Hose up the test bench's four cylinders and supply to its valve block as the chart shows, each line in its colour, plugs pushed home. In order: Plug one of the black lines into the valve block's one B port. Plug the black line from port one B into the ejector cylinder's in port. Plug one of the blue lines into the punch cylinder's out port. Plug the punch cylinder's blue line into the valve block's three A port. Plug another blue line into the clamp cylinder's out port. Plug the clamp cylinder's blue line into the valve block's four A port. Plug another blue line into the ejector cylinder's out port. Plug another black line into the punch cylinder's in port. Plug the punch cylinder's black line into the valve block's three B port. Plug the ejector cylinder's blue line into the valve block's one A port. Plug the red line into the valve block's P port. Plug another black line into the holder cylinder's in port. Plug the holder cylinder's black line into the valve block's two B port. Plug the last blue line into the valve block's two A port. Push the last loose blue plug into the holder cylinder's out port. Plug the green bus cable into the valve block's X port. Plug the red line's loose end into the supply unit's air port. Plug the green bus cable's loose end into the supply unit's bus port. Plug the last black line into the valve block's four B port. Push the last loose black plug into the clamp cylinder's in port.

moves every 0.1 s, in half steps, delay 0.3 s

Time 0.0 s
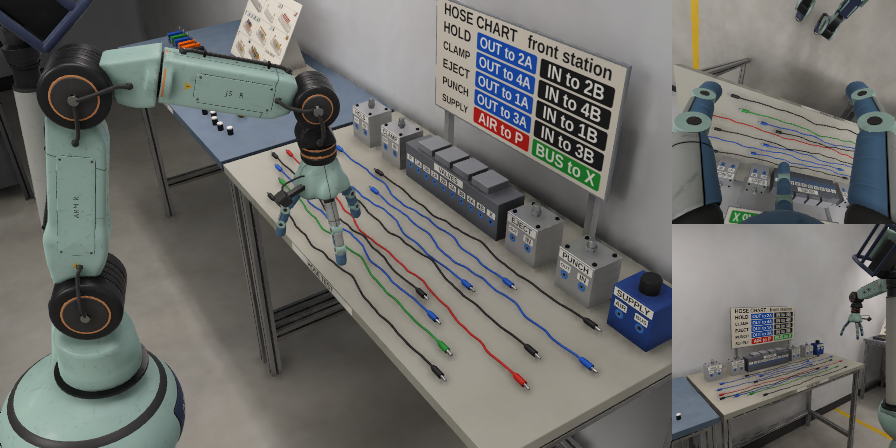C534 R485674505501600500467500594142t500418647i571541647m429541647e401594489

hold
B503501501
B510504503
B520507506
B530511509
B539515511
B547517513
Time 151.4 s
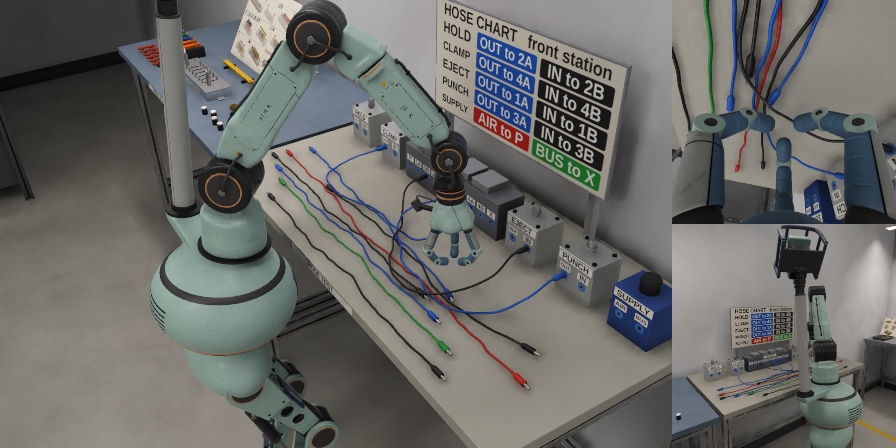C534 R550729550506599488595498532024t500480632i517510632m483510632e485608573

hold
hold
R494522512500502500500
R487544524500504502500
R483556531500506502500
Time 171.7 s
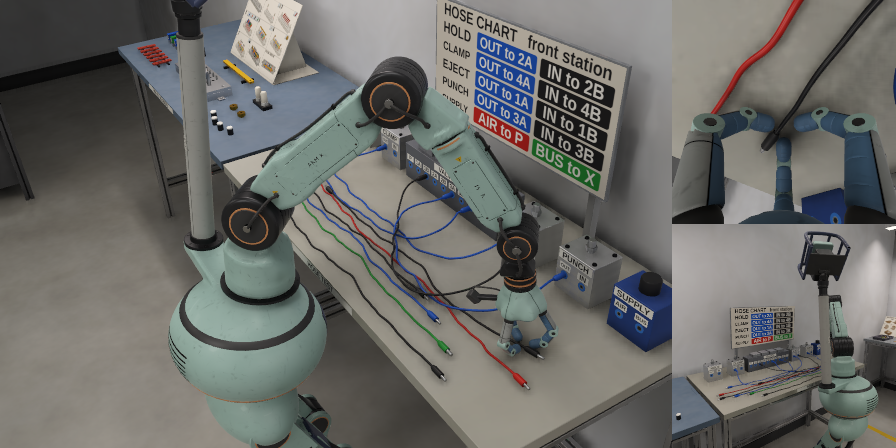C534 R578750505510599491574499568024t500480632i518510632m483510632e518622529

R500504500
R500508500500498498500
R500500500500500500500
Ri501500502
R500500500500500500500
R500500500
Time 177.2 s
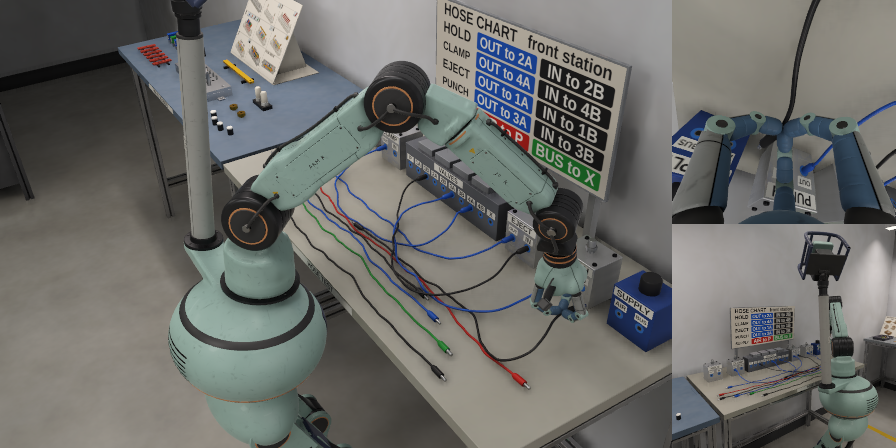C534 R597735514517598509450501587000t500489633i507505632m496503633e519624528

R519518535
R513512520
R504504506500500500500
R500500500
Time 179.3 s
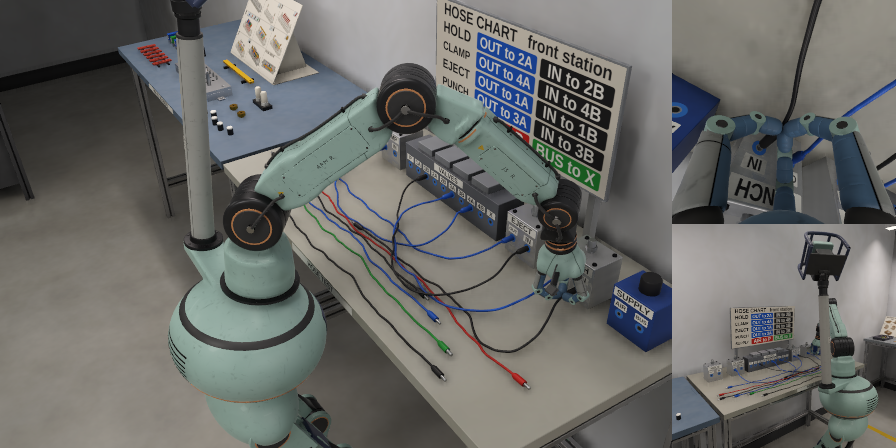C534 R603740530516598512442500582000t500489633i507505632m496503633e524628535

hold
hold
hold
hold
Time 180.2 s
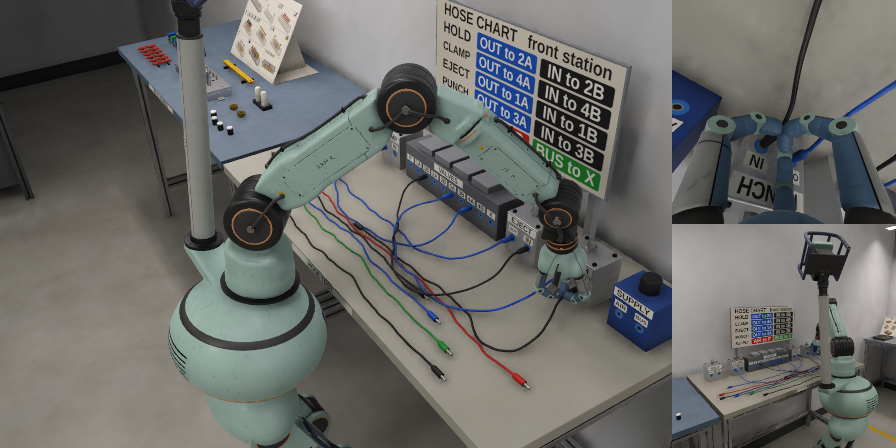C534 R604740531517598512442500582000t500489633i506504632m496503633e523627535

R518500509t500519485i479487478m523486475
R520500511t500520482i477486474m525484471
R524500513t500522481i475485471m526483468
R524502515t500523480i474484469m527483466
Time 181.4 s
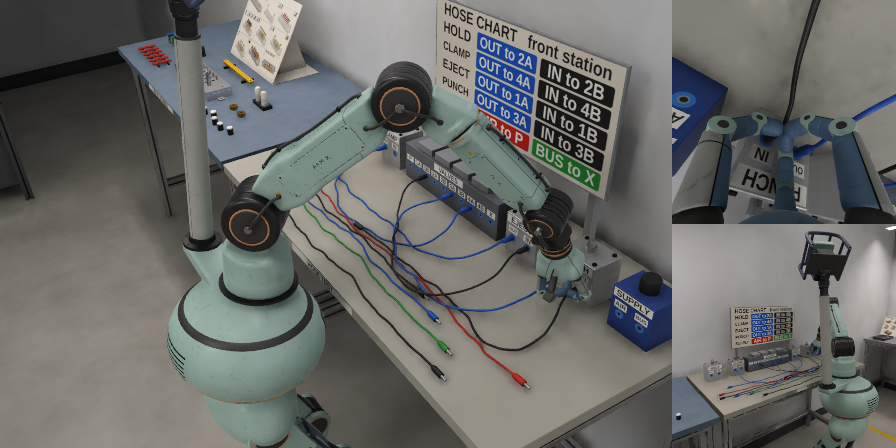C534 R606740532531593519444501583000t500490632i506505632m497504632e522626534

R496500500
hold
hold
Rt500522480
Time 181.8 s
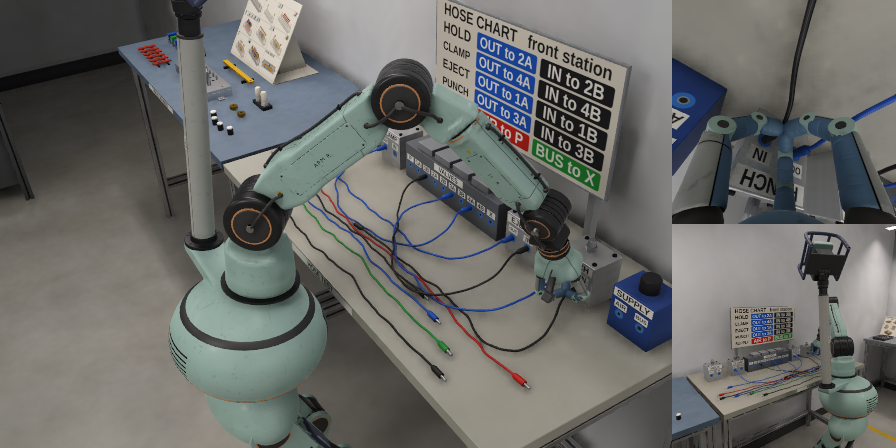C534 R605740532531593519444502583000t500490632i506504632m496504632e521625534

R496498498t500515486i481488479m519487477
R494496498t500502495i497497493m502497493
R492492498t500491500i509505500m488505500
R484472495t500490500i512506501m486507500
R472452497500498500500t500490501i511506503m487507502
R451454520500494502500t500496501i505503502m494504502
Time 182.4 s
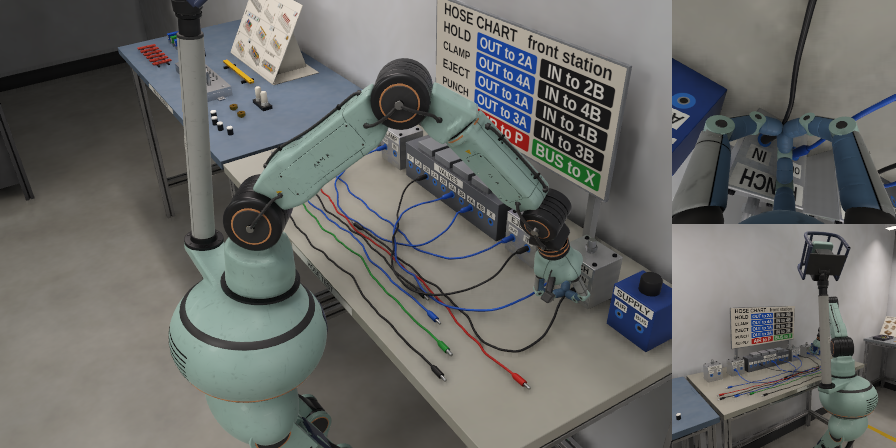C534 R605740532531593519444502583001t500488632i507504630m495503631e521625534

R432468546498490506500t500500501m499501501
R424482561498488508500t500502500
R424492569498488508500
R421498571500486508500
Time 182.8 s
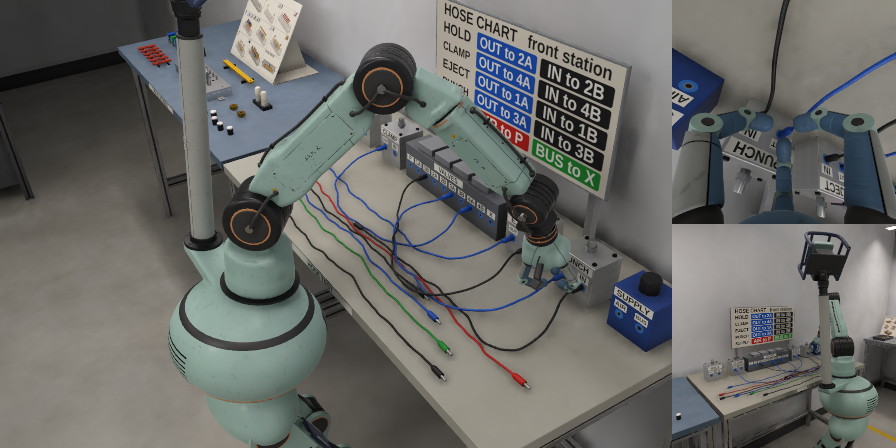C534 R598732533530593520442502581025t500479632i517510632m482510632e514618535

R421500571500486508500
R424500569498488508500
R422498569498488510500
R422498569498486510500
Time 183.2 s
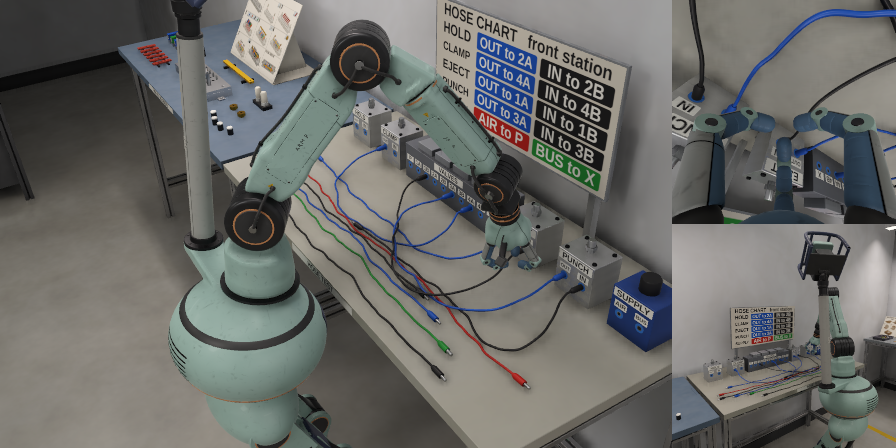C534 R581730547524595521435500576023t500480632i517510633m483510633e504609542

R422498569498486508500
R424498569498486508500
R424498569498486508500
R424498569498488508500
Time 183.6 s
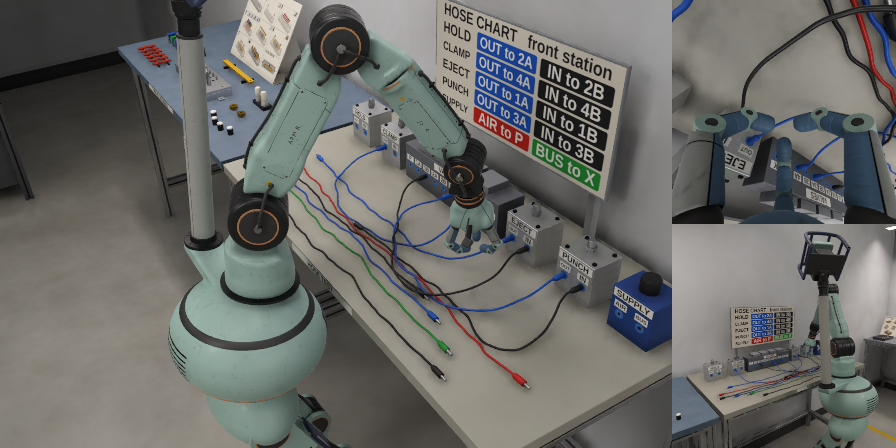C534 R561729564516597520427498568023t500480632i517510633m483510633e495604548

R424498569498488508500
R421498571498486508500
R421498571498486508500
R424500569498488508500
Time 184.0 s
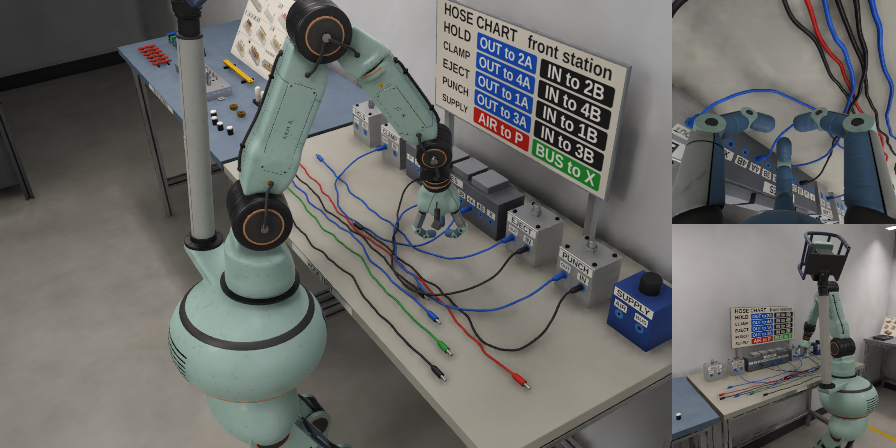C534 R544729580509598519421496561023t500480632i517510633m483510633e486600553

R424500569498488508500
R424500569498488508500
R423500571498488506500
R424502569498488506500
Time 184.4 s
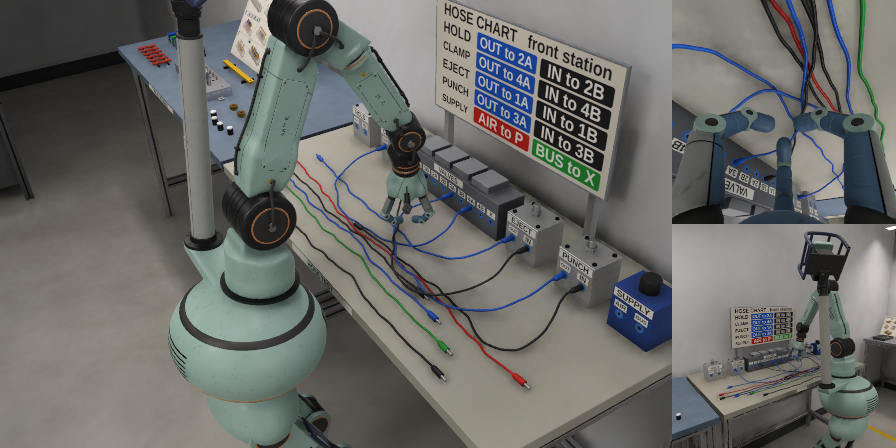C534 R526729595503599517416493553023t500480632i517510633m483510633e480598557

R426502567498488508500
R440502556498490508500
R457502541498492506500
R477500521
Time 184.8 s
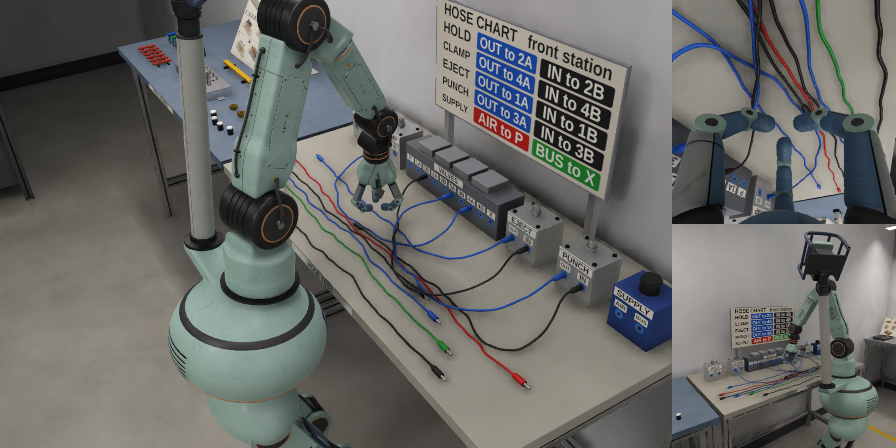C534 R508729610497599514411491546023t500480632i517510633m483510633e476598561

hold
hold
hold
R504520496496498502500t500505500i495497500m504497500
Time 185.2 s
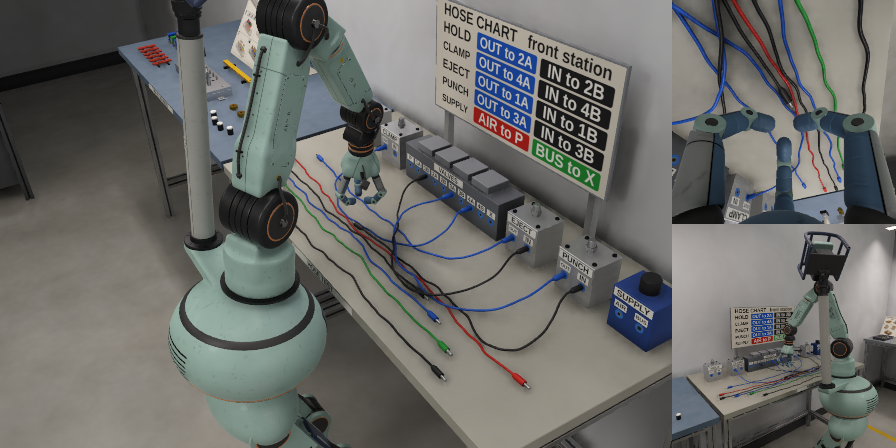C534 R500729617494599512410490542023t500480632i517510633m483510633e474599566

R508540488490496502500
R513552484486496502500t500504500i495497500m505497500
R513552484486498502500t500504500i496497499m505498499
R508544488490500502500t500501499i497498498m503498498
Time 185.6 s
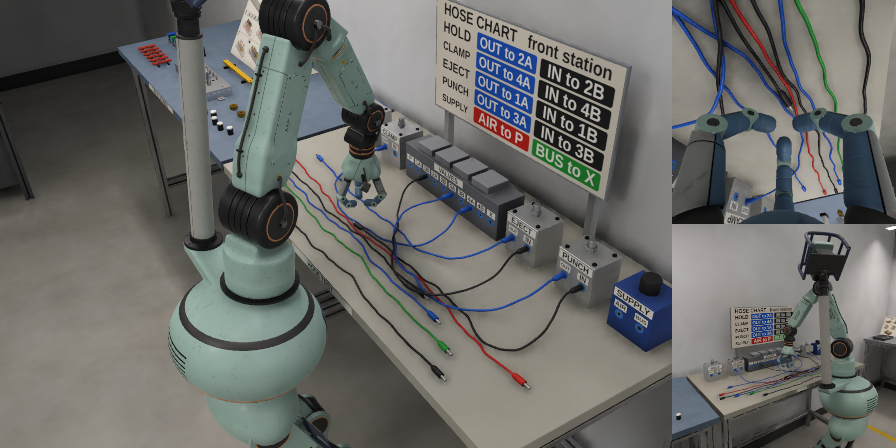C534 R501732616493599510409489541019t500483632i515509633m485509633e476599567

R502534492t500508494i488493491m512493491
R500530496498500500500t500502498i496498497m504498497
R500526498t500507497i491495494m509495494
R500514500t500498502i500502502m499501502
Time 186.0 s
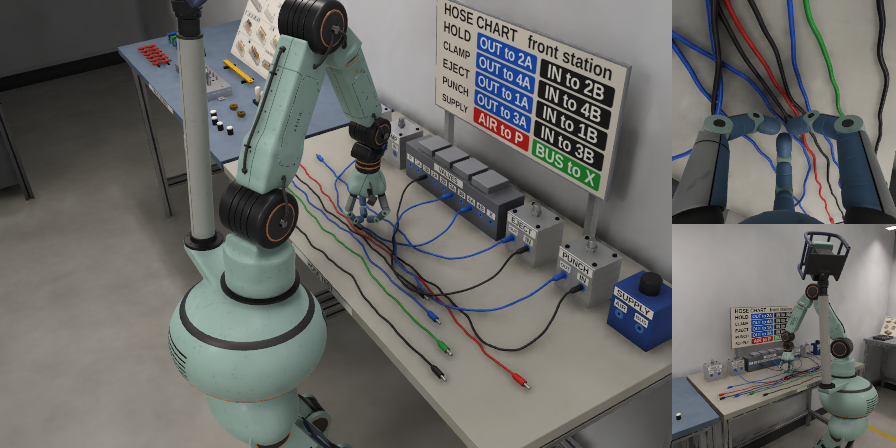C534 R503743613491600501409492541008t500487632i510506632m490506631e483605576

R500504500t500502500i495498498m505498498
Rt500498503i503503503m497502503
hold
hold
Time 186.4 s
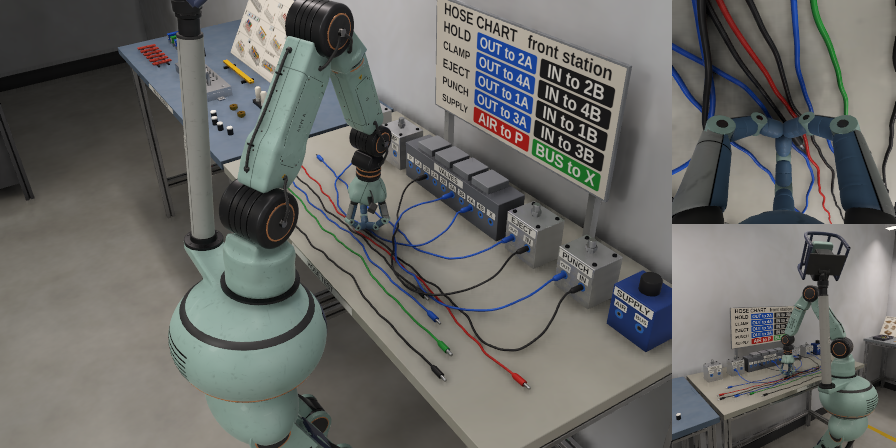C534 R503747613491600500409492541001t500490630i507503630m493504630e486608579

R500504500
R502510502
R502510502
R500508500
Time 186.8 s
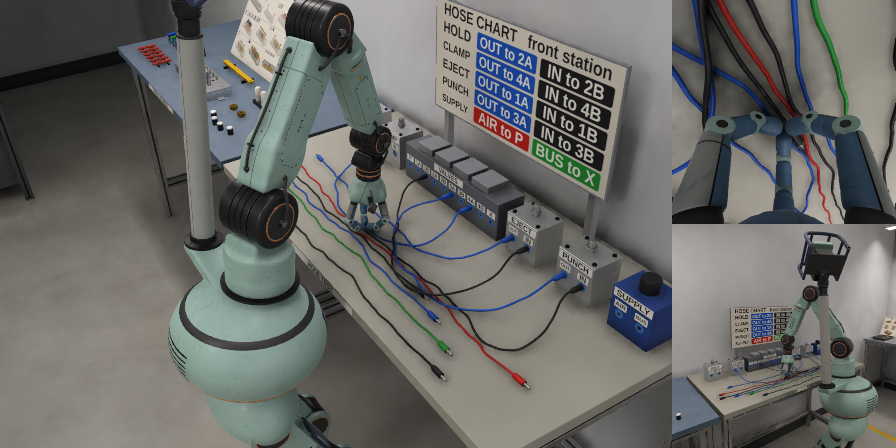C534 R503747613491600500409492541006t500489633i510505632m490505632e486608579

R500506500
R500506500
R500500500t500499500
hold
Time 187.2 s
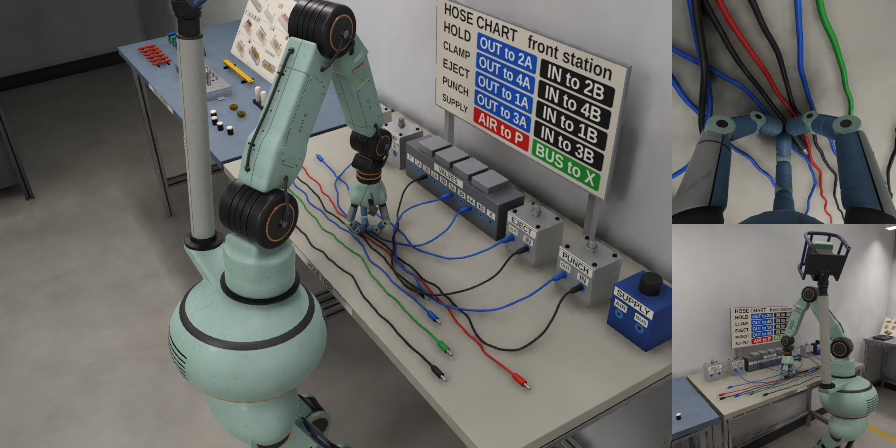C534 R503749613491600500409492541006t500489633i510505632m490505632e487609580

Ri500501501
hold
hold
hold
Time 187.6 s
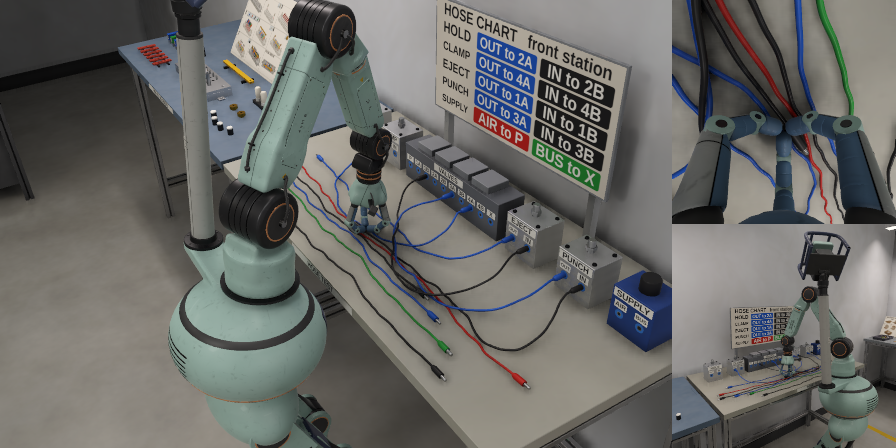C534 R503749613491600500409492541006t500489632i510505632m490505633e487609580

R502500502500498498500
R504500504500498494500i501501501
R504502502504500486500
R504504502511500480500
